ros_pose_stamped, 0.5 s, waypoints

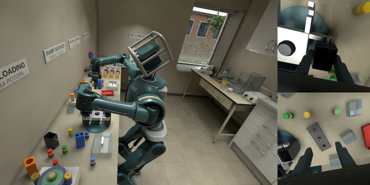R 407 -295 210, 0 0 -100, 2 -100 0, 53. L 438 -51 115, 0 -1 -100, 100 2 0, 46. Base. Camera 218 766 762, -16 -87 -48, -98 10 14
right_pose: {position: {x: 0.4066, y: -0.2954, z: 0.2097}, orientation: {x: -1.000, y: -0.008, z: 0.000, w: 0.002}}
right_gripper: {position: 0.0527}
left_pose: {position: {x: 0.4376, y: -0.0512, z: 0.1146}, orientation: {x: 0.700, y: 0.714, z: -0.002, w: 0.002}}
left_gripper: {position: 0.0456}
base: {forward: 0.0000, left: 0.0000, turn_left: 0.000}

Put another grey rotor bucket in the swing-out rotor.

right_pose: {position: {x: 0.4065, y: -0.2953, z: 0.2098}, orientation: {x: -1.000, y: -0.008, z: 0.000, w: 0.002}}
left_pose: {position: {x: 0.4374, y: -0.0513, z: 0.1039}, orientation: {x: 0.699, y: 0.715, z: -0.002, w: 0.002}}
left_gripper: {position: 0.0557}
base: {forward: -0.0003, left: -0.0001, turn_left: 0.000}
